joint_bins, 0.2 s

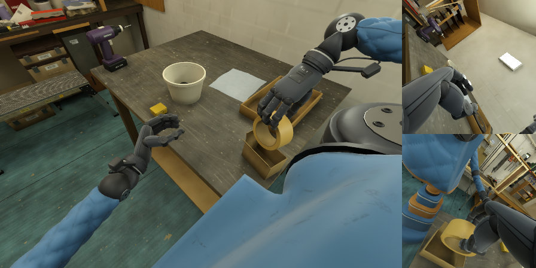R joints 83 124 -82 125 134 -77 -81, 199 -444 220, 3 6 -100, 25 97 6, 42, tips 17 19 123, 26 77 125, 6 77 124, -15 76 121. L joints 47 4 -79 82 40 9 94, 403 -251 180, -36 -93 10, -93 36 -7, 30, tips 17 -23 123, 26 -70 125, 6 -70 125, -15 -71 121. Torso joints 421. Camera 95 -56 552, 48 -45 -75, -69 -73 0

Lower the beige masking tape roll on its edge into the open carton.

124 127 122 131 117 132 125 72 128 128 128 128 128 128 128 128 128 128 128 128 128 128 128 128 128 128 128 80 128 128 128 128 128 128 128 128 128 128 128 128 128
